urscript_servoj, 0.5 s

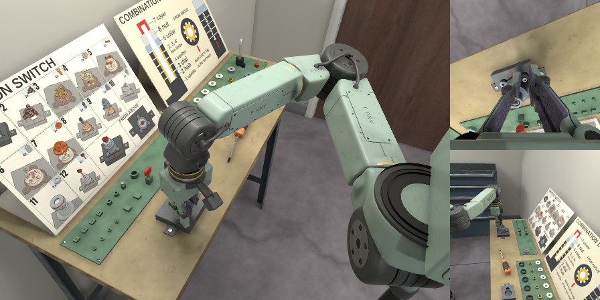R joints 67 99 -78 133 -80 92 -93, 587 -1 872, 9 -3 -100, 34 94 0, 13. Torso joints 611. Base. Camera 359 332 1457, 28 -65 -71, -90 -43 4
servoj([1.1670, 1.7276, -1.3610, 2.3217, -1.4033, 1.6082, -1.6172])
rq_move(228)
set_torso([0.611])
set_base([0.000, 0.000, 0.0000])

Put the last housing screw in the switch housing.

servoj([1.1095, 1.8376, -1.2636, 2.1010, -1.2334, 1.6931, -1.4614])
rq_move(219)
set_base([0.000, 0.000, 0.0005])
